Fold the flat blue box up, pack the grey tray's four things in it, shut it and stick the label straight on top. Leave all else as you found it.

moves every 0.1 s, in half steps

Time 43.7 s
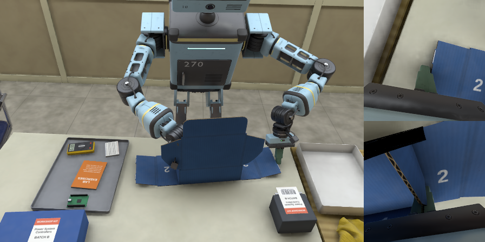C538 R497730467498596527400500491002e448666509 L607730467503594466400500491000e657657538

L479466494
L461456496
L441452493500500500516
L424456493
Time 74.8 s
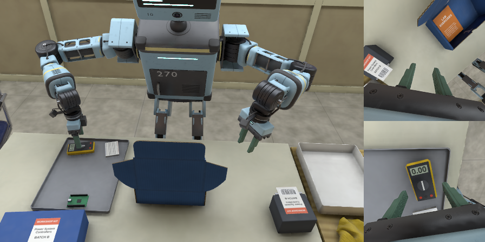C538 R390718490500600500484500599081e353646556 L556673433483598501449490585040e613635491

R502528494
R505542493500502500500
R502540494
R501534496
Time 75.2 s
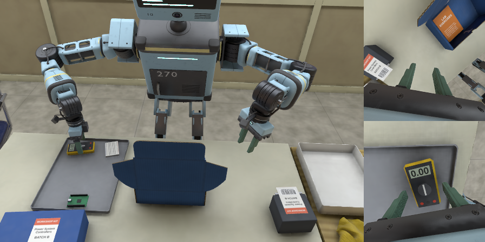C538 R391726489500600500485500599081e353649553 L556673433483598501449490585040e613635491

R500532500
R500528500
hold
hold
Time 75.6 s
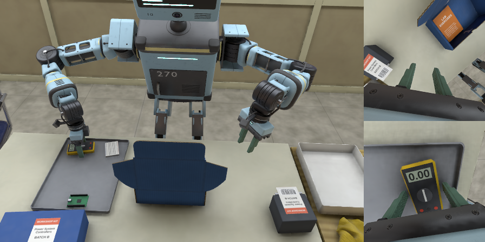C538 R391731489500600500485500599081e354651552 L556673433483598501449490585040e613635491

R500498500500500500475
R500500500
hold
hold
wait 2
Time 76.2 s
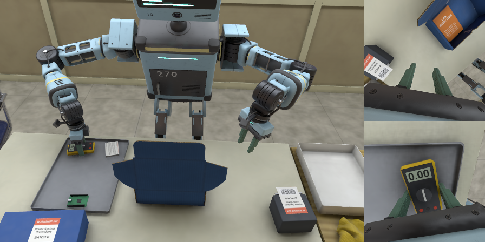C538 R391730489500600500485500599063e354651552 L556673433483598501449490585040e613635491

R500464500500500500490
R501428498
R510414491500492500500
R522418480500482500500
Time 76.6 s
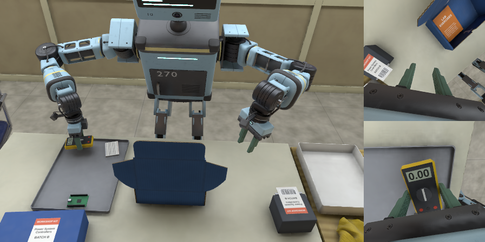C538 R391718488500600500483500599064e353648554 L556673433483598501449490585040e613635491

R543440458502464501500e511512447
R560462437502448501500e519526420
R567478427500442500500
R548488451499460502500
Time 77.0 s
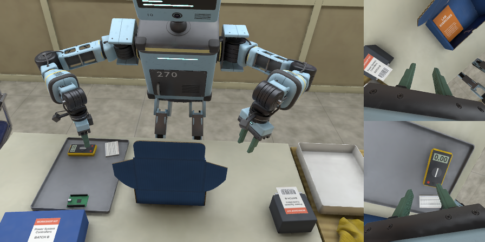C538 R403709476500600500451500587053e357652539 L556674433483598501449490585040e613636491

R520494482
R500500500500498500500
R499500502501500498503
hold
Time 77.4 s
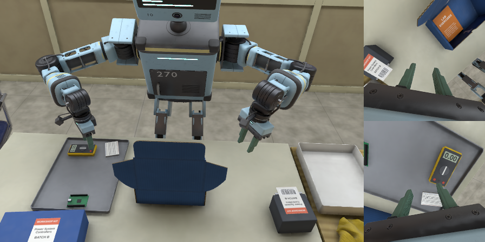C538 R405708474500600500445500583056e359653535 L556673433483598501449490585040e613636491

hold
R497504503500476500523
R491506507500452500500
R490508511500444500500
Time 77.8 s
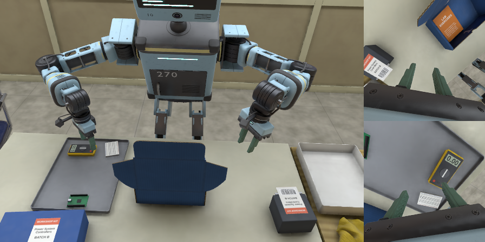C538 R405708475500600501431500572079e358653536 L556673433483598501449490585040e613636491

R490508509500444500500
R491508507500444500500
R491508507499444502500
R490508509499444502500
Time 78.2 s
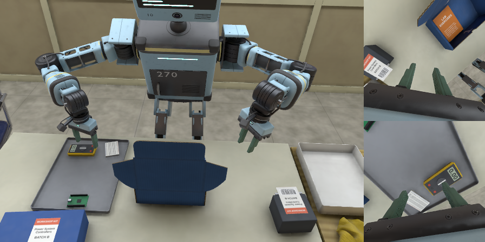C538 R402710477500600500407500538079e357653539 L556673433483598501449490585040e613636491

R490508509500444500500
R490508509500444500500
R490508509500444500500
R490508509500444500500
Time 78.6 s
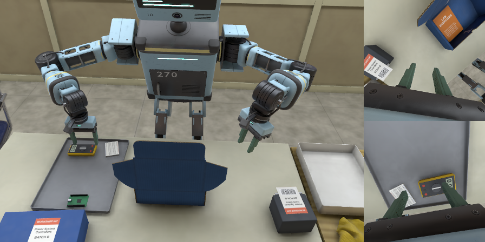C538 R400712479500600500400500496079e356652541 L556673433483598501449490585040e613636491

R490508509500444500500
R493508508500444500500
R491508507500444500500e497492508
R490508509500444500500e497488509
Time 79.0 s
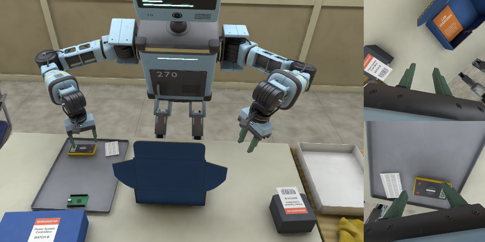C538 R398714481500600500410500455079e356651544 L556673433483598501449490585040e613636491

R490506509499444502500
R492508510500444500500
R490510509500444500500
R489508507500444500500
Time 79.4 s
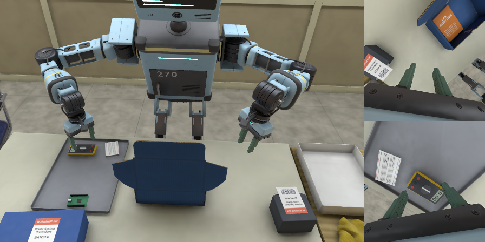C538 R396715483500600500437500423079e355650546 L556673433483598501449490585040e613635491

R491506507500444500500
R490506509500444500500
R490508509499444502500
R490508509499444502500
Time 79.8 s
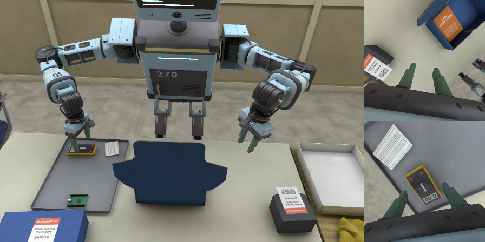C538 R395717484500600500469500405079e354649549 L556673433483598501449490585040e613635491

R493508508500448500500
R494504504500468500500
R497502501500488500500
hold
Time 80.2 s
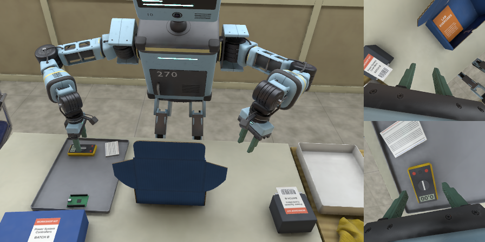C538 R393718485500600500499500400079e354648550 L556673433483598501449490585040e613635491

hold
R492516504500502500500
R485530505
R488534504500502500500
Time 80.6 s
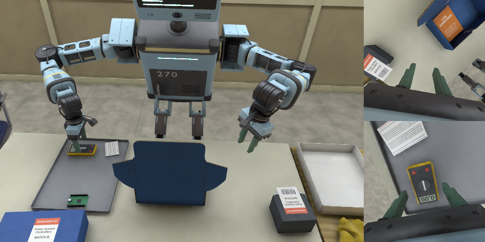C538 R392721486500600500499500400079e354649551 L556673433483598501449490585040e613635491

R495530502
R499526502
R499524502
R500524500
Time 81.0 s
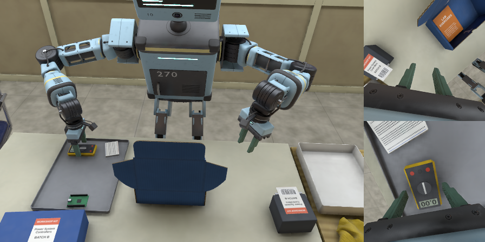C538 R391727487500600500498500400079e354650551 L556673433483598501449490585040e613635491

R500524500
R501514498
hold
R500500500
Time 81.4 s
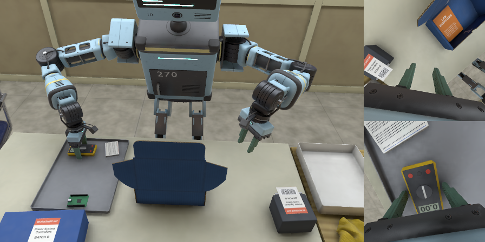C538 R391730486500600500498500400079e354652550 L556673433483598501449490585040e613635491

R500500500500500500474
hold
hold
hold
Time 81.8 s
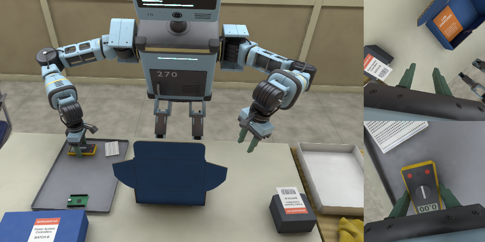C538 R391730486500600500498500400063e354652550 L556673433483598501449490585040e613635491

hold
hold
R500464500
R500428500500502500500
R507414492500508500500
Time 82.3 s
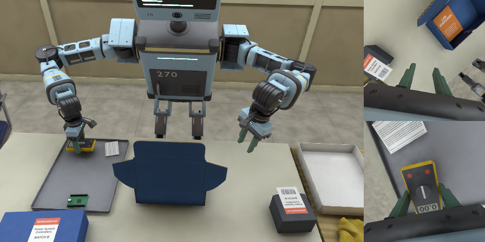C538 R391721486500600500497500400063e354649551 L556673433483598501449490585040e613635491

R519422483500518500500
R536440466501536498500e509502459
R550462452501550498500e517514436
R557476444500556500500e523522425
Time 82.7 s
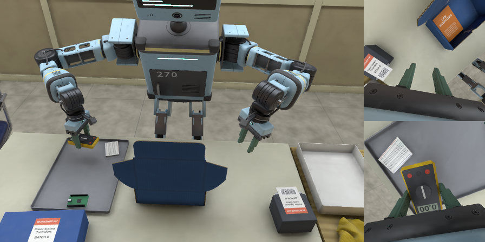C538 R399709478500600500468500405063e355649544 L556673433483598501449490585040e613636491

R559482445500558500500
R557486444500558500500
R557484444500558500500
R557484444500558500500
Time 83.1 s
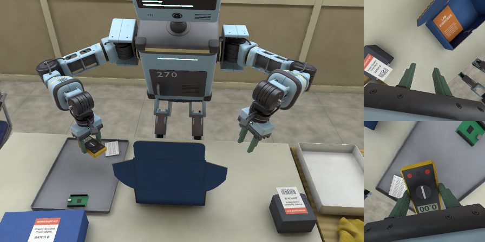C538 R412706466500600500431500428063e362654527 L556673433483598501449490585040e613636491

R557484444498558499500
R559486445499558497500
R561486446501558498500e549504437
R573488446500556500500
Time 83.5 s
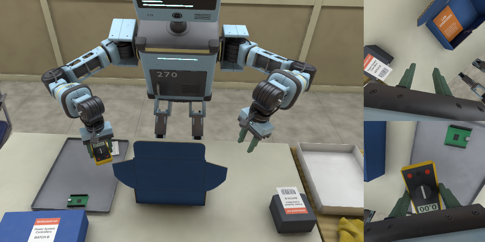C538 R423703455500600500409501459063e372657513 L556673433483598501449490585040e613636491

R591490448500552500500
R609498459500542500500
R620504470498530499500
R622508477498522499500
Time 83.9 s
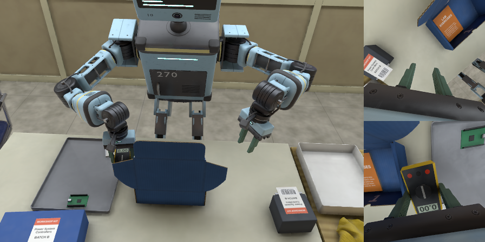C538 R449703445500600500400500491063e390660498 L556673433483598501449490585040e613636491

R625510480500520500500e596504448
R623510479500520500500e600500454
R615508483498518499500e597502463
R572506490
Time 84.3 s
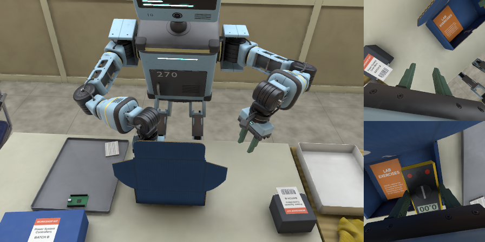C538 R474705441500600500400500505063e411661487 L556673433483598501449490585040e613636491

hold
R498498499501500498500
hold
hold
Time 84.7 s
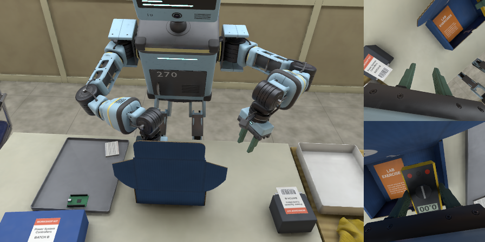C538 R474705441500600500400500505063e414661487 L556673433483598501449490585040e613636491

R503532486
R505562476
R502578482
R501574492
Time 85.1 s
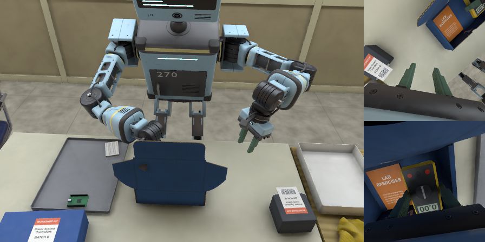C538 R475718437500600500400500505063e417665487 L556673433483598501449490585040e613636491

R500570500
R500564500
R500546500e505514504
R500526500
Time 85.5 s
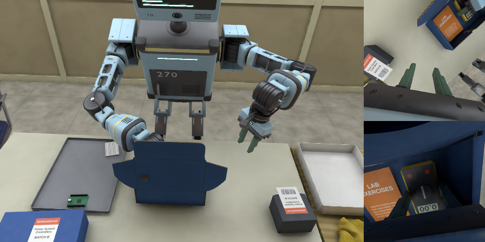C538 R475730437500600500400500505063e418671489 L556673433483598501449490585040e613636491

R500510500
hold
hold
hold
R500502500500502500513
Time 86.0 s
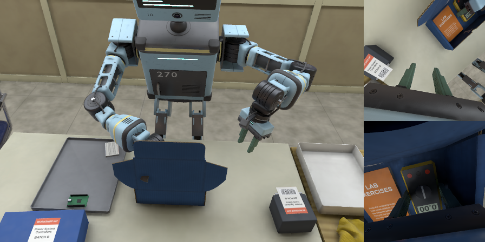C538 R475731437500600500400500505063e419671489 L556673433483598501449490585040e613636491

hold
hold
R498500499
R499472502
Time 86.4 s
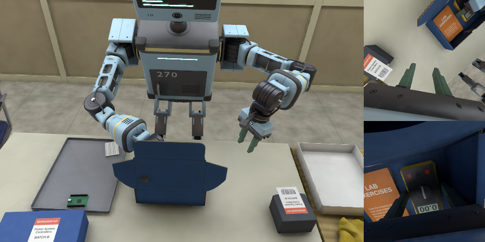C538 R475731437500600500400500506076e419671489 L556673433483598501449490585040e613636491

R500422504
R500384504
R497376508e485442484
R472396511500496500496
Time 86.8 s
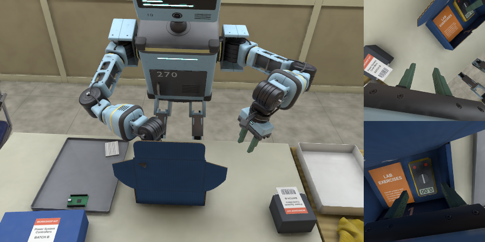C538 R475710438500600500400500506076e416662487 L556673433482598501449490585040e613636491

R430434517500494500500
R394472521502492501500
R378492523502492501500
R378502525500492500500
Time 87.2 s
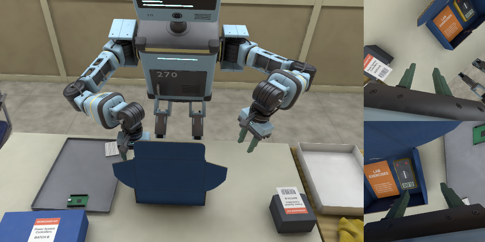C538 R455701442500600500400500501072e398659492 L556673433482598501449490585040e613636491

R379504528500492500500e404494558
R390510543502490501500e410494565
R409518569502488501500e412500576
R434528593500488500500e421506582
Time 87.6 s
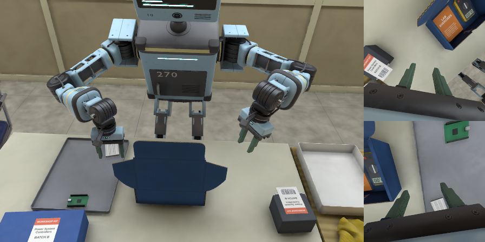C538 R432703453500600500400500493072e378659507 L556673433482598501449490585040e613636491

R460532609500488500500e432504581
R477534615502486501500
R481534616502486501500
R483550605500488500500
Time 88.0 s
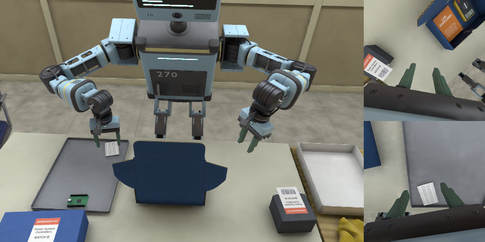C538 R425710477500600500401500483072e365659525 L556673433482598501449490585040e613636491

R487574581500492500500
R494570551502494501500
R497536520
R500508504
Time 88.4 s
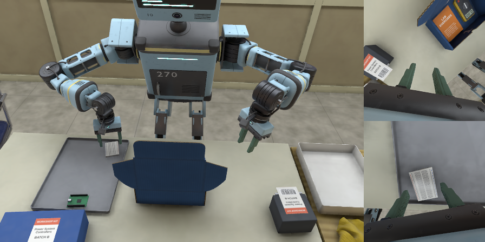C538 R423722489500600500402500478072e361662534 L556673433482598501449490585040e613636491

R500500500
hold
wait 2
R499500497
hold
